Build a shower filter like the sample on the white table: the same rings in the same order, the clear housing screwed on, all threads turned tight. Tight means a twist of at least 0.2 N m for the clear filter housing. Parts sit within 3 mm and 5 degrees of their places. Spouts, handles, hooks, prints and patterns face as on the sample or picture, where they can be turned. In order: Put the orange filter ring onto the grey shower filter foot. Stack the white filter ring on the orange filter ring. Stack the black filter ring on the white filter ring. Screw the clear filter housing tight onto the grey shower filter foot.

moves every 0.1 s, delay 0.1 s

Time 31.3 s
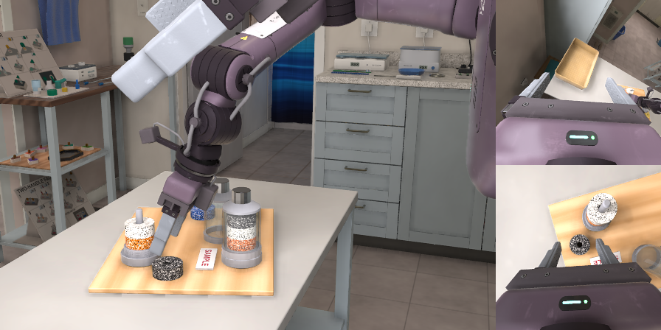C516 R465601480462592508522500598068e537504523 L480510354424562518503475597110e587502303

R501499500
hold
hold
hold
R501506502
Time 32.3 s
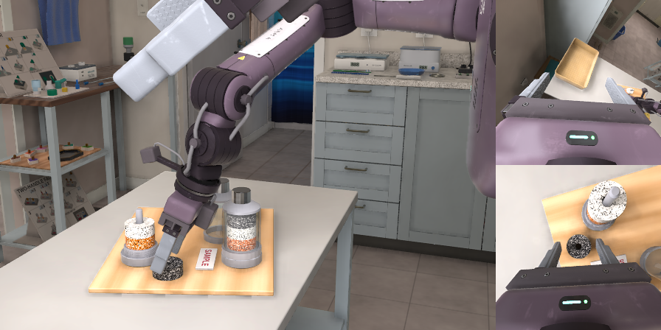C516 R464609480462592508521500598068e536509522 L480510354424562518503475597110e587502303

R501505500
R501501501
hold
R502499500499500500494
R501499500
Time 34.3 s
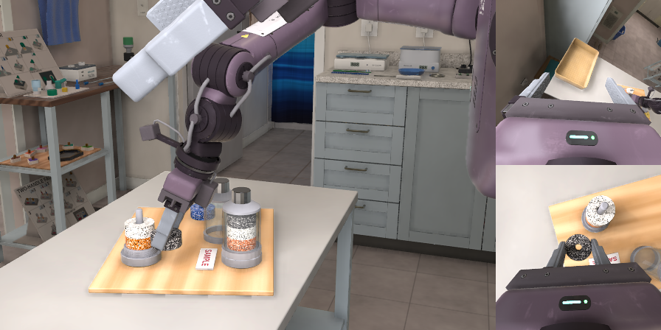C516 R464593481462592507519501598048e539499526 L480510354424562518503475597110e587502303

R478473525500495500500
R473492531500496500500
R478504526
R487509516500499501500
R496506507
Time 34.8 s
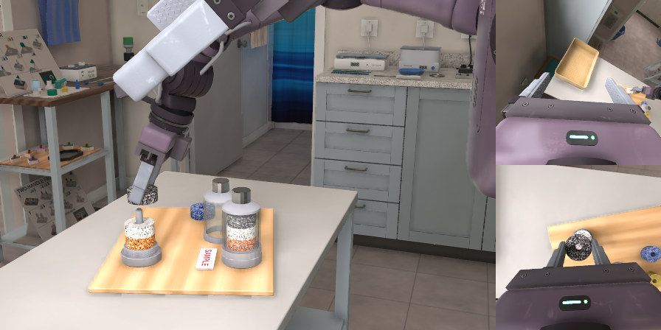C516 R452585494462592505513501599048e540498526 L480510354424562518503475597110e587502303

hold
R502498501
R501499501
R501501501
R501505500
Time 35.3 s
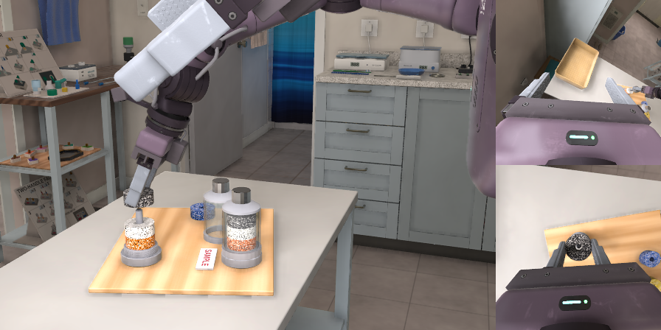C516 R451586495461592505513500599048e540498527 L480510354424562518503475597110e587502303

R501509500
R501513501
R501515501
R501513501
R502510500500499500520
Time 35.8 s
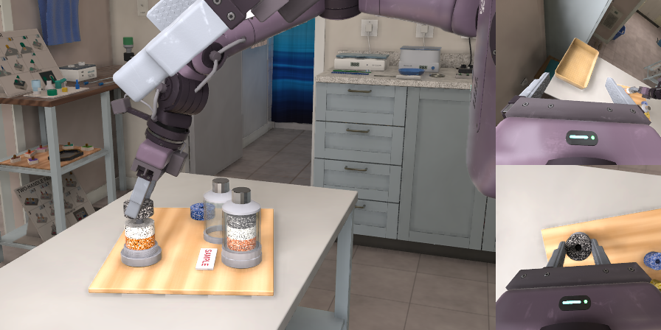C516 R451592495461592505513500599048e539502526 L480510354424562518503475597110e587502303

R502505500
hold
R501499501
hold
hold
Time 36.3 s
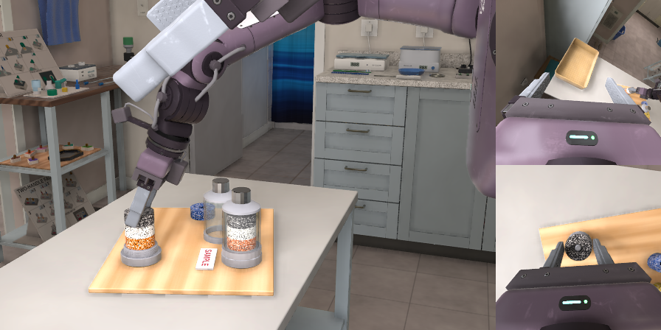C516 R451594495461592504512500599068e539502526 L480510354424562518503475597110e587502303

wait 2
L501499501
L499501505500502500500
L494503512500506500500
L489506519500510501500e481503495
L484510527500514501500e473504494
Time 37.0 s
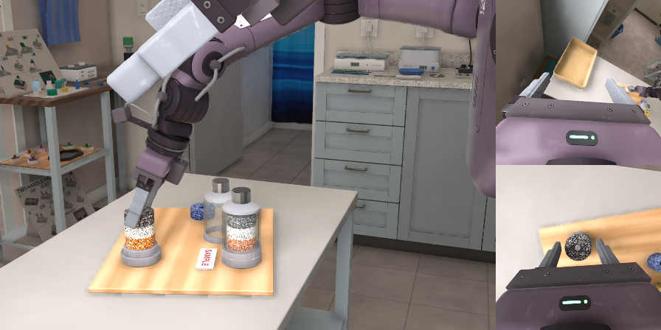C516 R451594495461592504512500599068e539502526 L478511357425562523509475596110e582502302

L481513535500517501500e467504493
L480517543500520502500e463505494
L480520550500522503500e457506497
L481523555501523503500e452509499
L484527560501523504500e451509502
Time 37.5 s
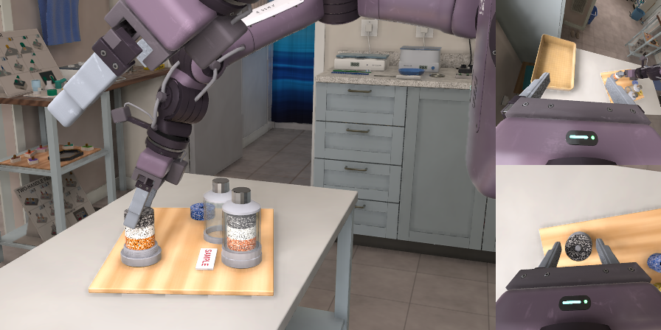C516 R451594494461592504512500599068e539502526 L466521379437560549544476587110e561505300

L488531563501523505500e450509507
L494535565500523505500
L499536564500521505500
L504539562500520505500
Re498501497 L508539558500518505500e457510520
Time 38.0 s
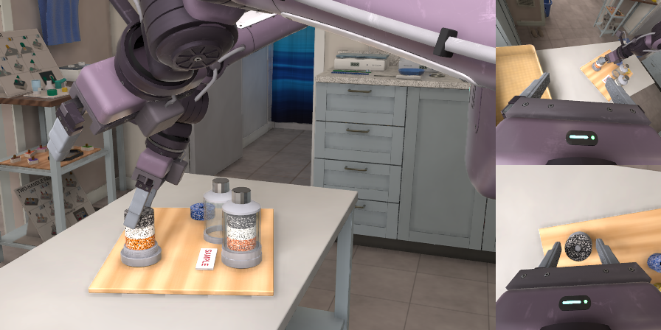C516 R451594495461592504512500599068e539502526 L461540414458556572577480560110e535511306

L512538553499516505500e461508521
L515535546499514506500e465506522
L516532538499512505500
L515526530499510504500
L513521523499508503500
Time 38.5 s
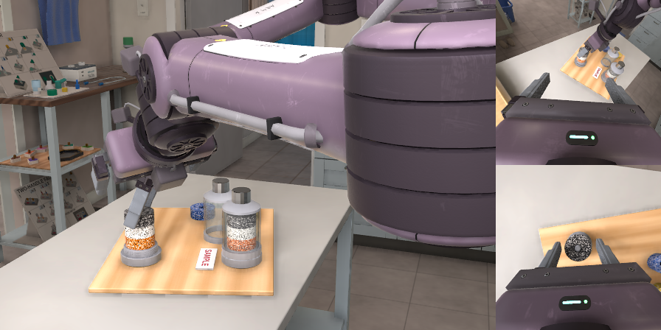C516 R451594495461592504512500599068e539502526 L468560439475554580592489537110e518515317

L510514516499505502500e487502511
L506507508499502501500
L503501502500501501500
hold
L501499500
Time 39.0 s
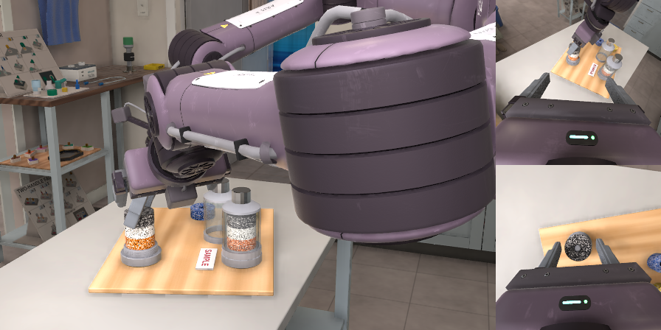C516 R451594495461592504512500599068e539502526 L471566445478555581595492531110e515516319

hold
hold
hold
L503499501
L503498501
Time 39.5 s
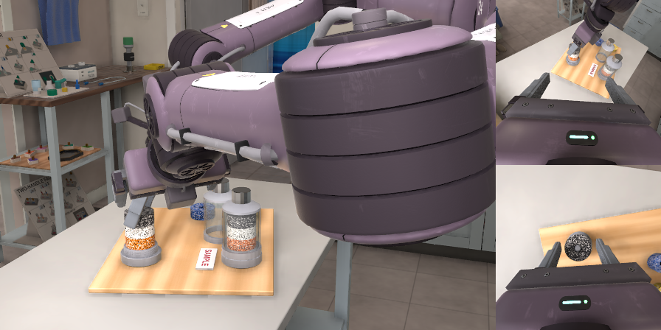C516 R451594495461592504512500599068e539502526 L471565445479555581595492531110e515516320

hold
L501499500
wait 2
R502492501
R502483501500500500497
R509475505500497497500 L500504507500499500500
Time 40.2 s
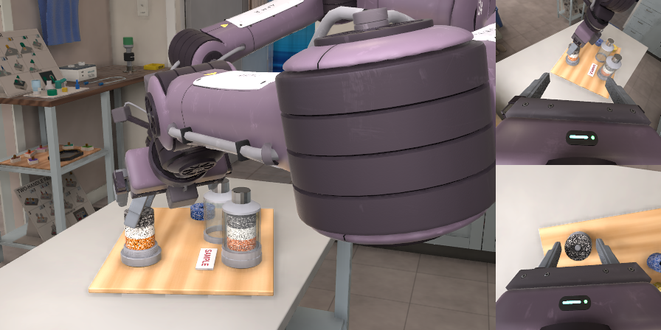C516 R451592495461592504512500599068e540501527 L471565445479555581595492531110e515516320

R519473512501492493500e510480507 L497512515499497501494
R525477517501489491500e512481509 L493522525499494502500
R529485519501488490500e512485509 L490529534500492502488
R530492520501487490495 L489533539499490502500
R529494519502487490500 L489534539499488503495
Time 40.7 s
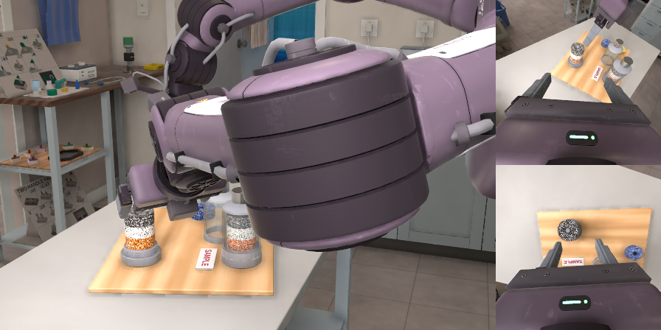C516 R463581502474596500494498600060e547491532 L467576457470555578592494540098e504523333

R529496519502487490497 L489533539500488504500
R530496519501487490496 L488534538500488503500
R532497520501487489500 L489534537499489503500
R533497521502488490500 L489533537499490503500
R529500519502490492500 L491528532500493502500
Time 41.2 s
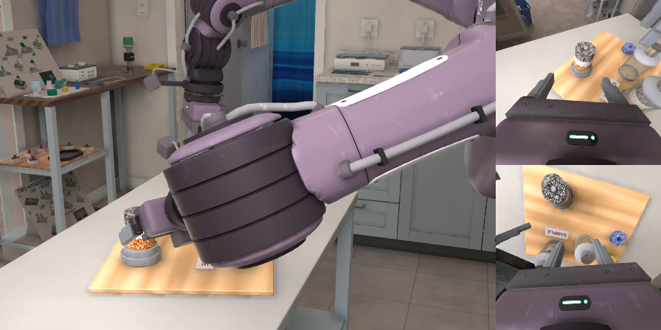C516 R479579513493600499469499595056e553487537 L460595479451554569581499558093e498537358

R521503514501493494500 L494521525
R513504507 L497511514
R505501501500499499500 L499504504
hold
hold
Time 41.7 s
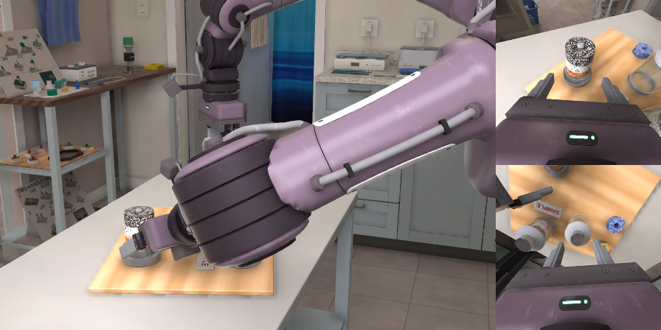C516 R487581519500600499461501592056e555487538 L458604488448553567579500562093e498542367

hold
hold
hold
R501499498 L500498498
hold
hold
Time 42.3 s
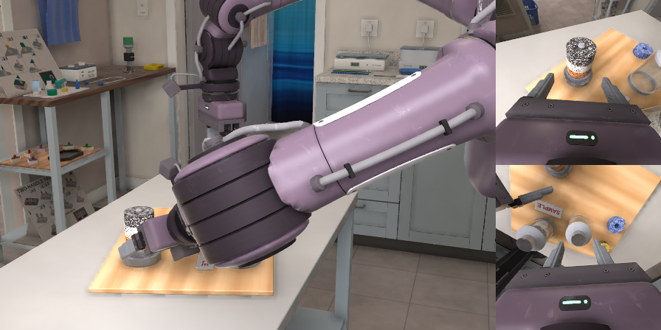C516 R487581518500600499461501592056e555487538 L457603488448553567579500562093e498541367

hold
L497504505
R501501499 L493508510
R500510500501500500500 L490511513
R500519500 L489512514
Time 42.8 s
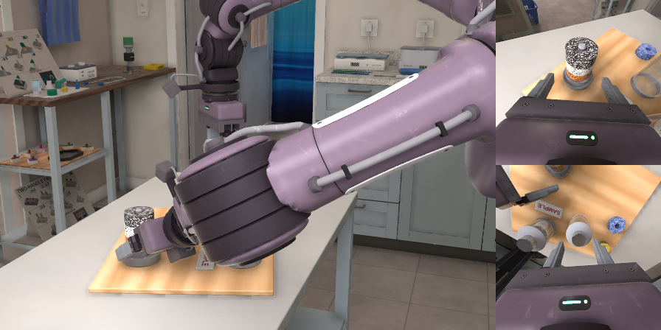C516 R486582518500600500461500592056e554488538 L454607492448553567579500561093e498543372

R501520500 L492510511
R501515500 L495507508
R501508499 L498503503
hold
hold
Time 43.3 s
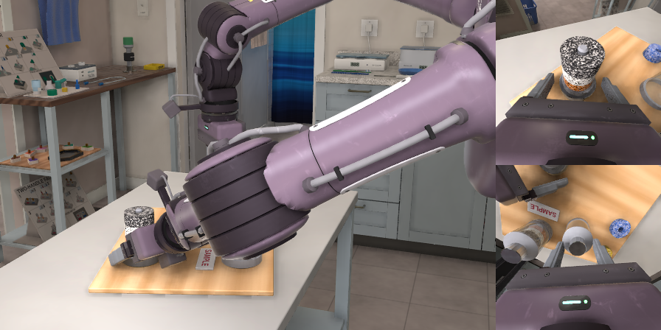C516 R486590519500600500461500592056e553491538 L452610496448553567579500562093e499545378

R501499498500500500492 L501499499500500500492
L500499499
R501499499
hold
R502499499500500500492
L501498499500500500492
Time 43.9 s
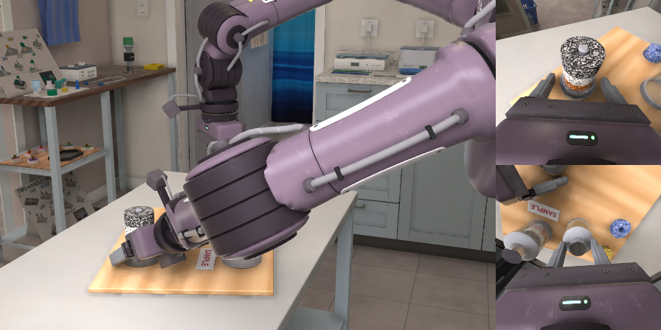C516 R486590518500600500461500592041e553491538 L451610496448553567579500562085e499545378

R501499499501500500492
L501499499501500501492
R501499499500500500492
L501500499500501500492
hold
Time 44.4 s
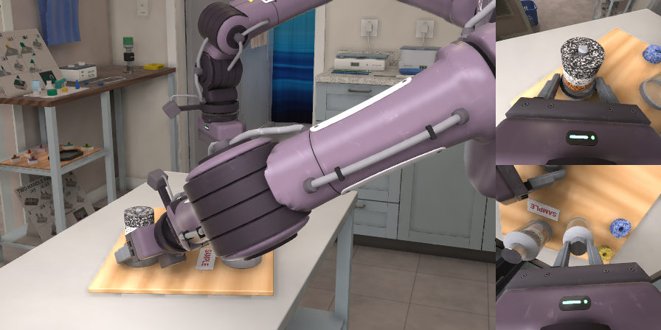C516 R486590518500600500461500592031e553491538 L451610496448552567579500561070e499545378

hold
R500497499
R501487499500498500500
R500475498500496500500
R496465495500490500500
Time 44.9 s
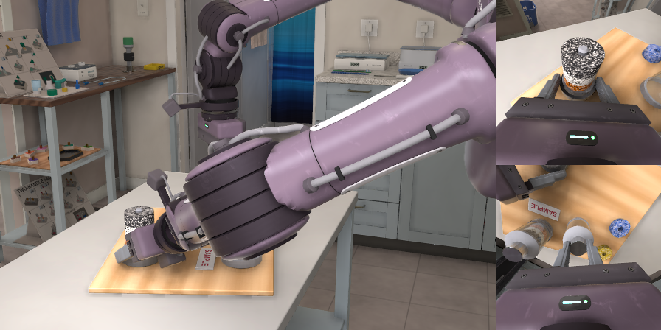C516 R486586518500600500459500591031e554489538 L451610496448552568579500561069e499545378

R492461493500485500500e496477486
R486464488500482500500e490480481
R481471485500482500500e484486477
R478479483500482500500
R477483482501482500500
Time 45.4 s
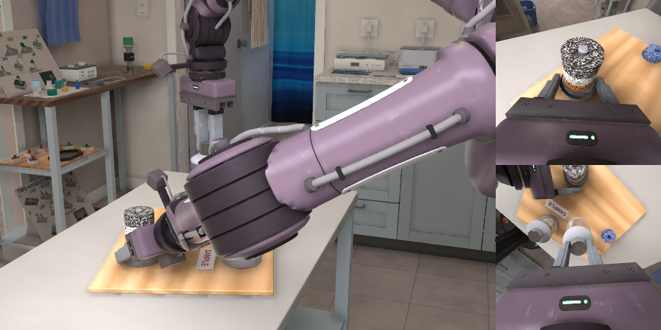C516 R479568513500600500434500575031e549479528 L451610496448552568579500561069e499545378

R476486481501482500500
R475488480500482501500
R474490479500482501500
R473491479500482500500
R470493477500482500500
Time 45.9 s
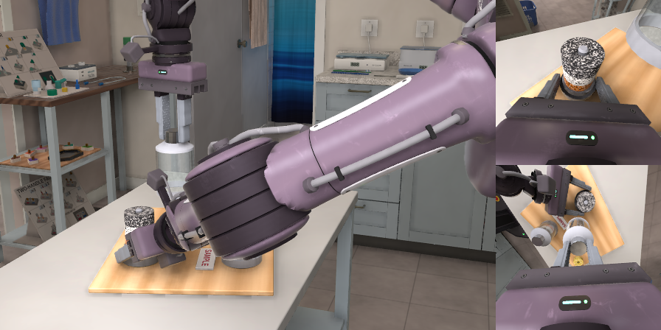C516 R464562503500600500412500548031e538478510 L451610496448552568579500561069e499545378

R469496477500484500500
R478504483500490501500
R490510490500496501500
R499508498500499501500
hold
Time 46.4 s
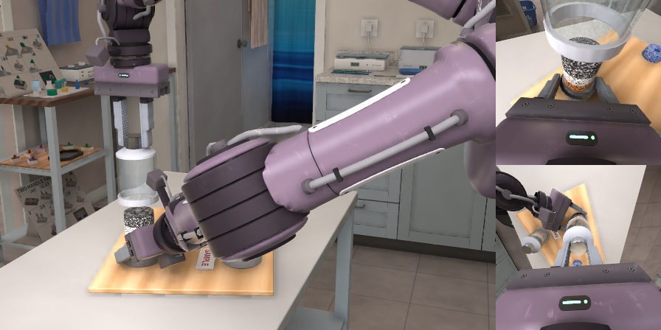C516 R452564494500600500404500529031e530484495 L451610496448552568579500561069e499544378

R503500501500500500500
hold
hold
hold
hold
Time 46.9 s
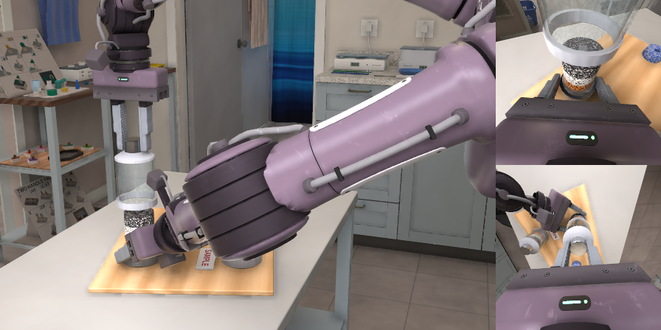C516 R452564494500600500404500529031e530484495 L451610496448552567579500561069e499544378

R503499501
R504499501
R504499501
hold
hold
R502506500
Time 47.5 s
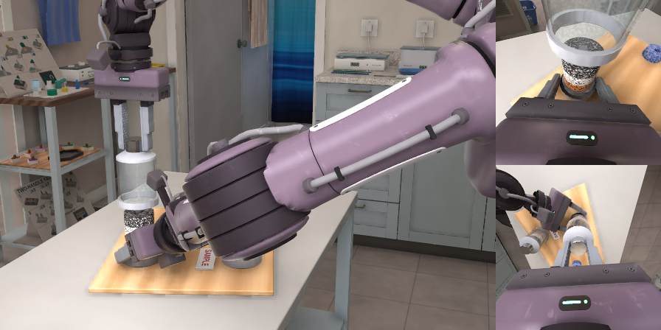C516 R453564494500600500404500529031e530484496 L451610496448552567579500561069e499544378

R502513500
R502518501
R502521501
R503525500499500500500
R502526499e494523501
